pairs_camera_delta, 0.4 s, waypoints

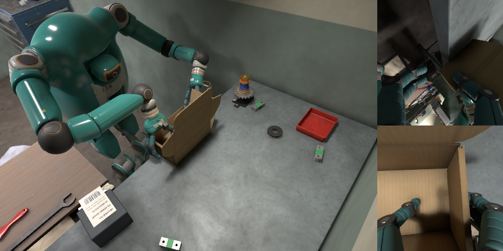R -90 86 953, 30 84 46, -68 52 -51, 78, tips 0 -48 145, 12 48 147, -12 47 147. L 9 -84 1097, -21 97 -15, 35 -7 -93, 50, tips 0 33 146, 12 -33 146, -12 -34 147. Base. Camera 1614, -10 -68 -72

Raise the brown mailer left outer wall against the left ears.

R: position x=+0 y=+12 z=+9 rotation rx=-1.5 ry=-1.5 rz=+2.0 grip=+9 thumb thumb_x=+0 thumb_y=-9 thumb_z=+0 index index_x=+0 index_y=+0 index_z=+0 middle middle_x=+0 middle_y=+0 middle_z=+0 | L: position x=+6 y=-7 z=-36 rotation rx=+1.3 ry=+24.1 rz=-5.5 grip=+2 thumb thumb_x=+0 thumb_y=+4 thumb_z=+1 index index_x=+0 index_y=+1 index_z=+0 middle middle_x=+0 middle_y=+1 middle_z=+0 | base forward=+0 left=+0 turn_left=+0.0
